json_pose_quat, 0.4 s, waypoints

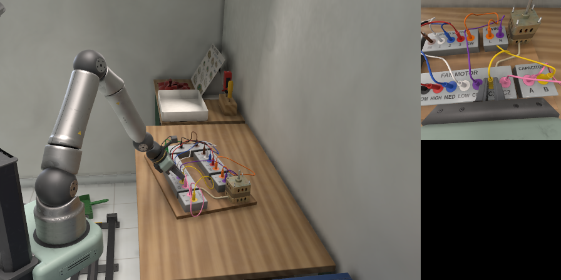R 570 -14 944, 57 -34 -75, -51 -86 0, 11. Base. Camera -536 -977 1805, 72 54 -43, 62 -79 5
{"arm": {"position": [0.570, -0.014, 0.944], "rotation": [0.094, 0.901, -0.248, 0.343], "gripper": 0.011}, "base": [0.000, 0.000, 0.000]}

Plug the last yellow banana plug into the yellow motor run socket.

{"arm": {"position": [0.570, -0.014, 0.927], "rotation": [0.094, 0.902, -0.248, 0.342], "gripper": 0.000}}
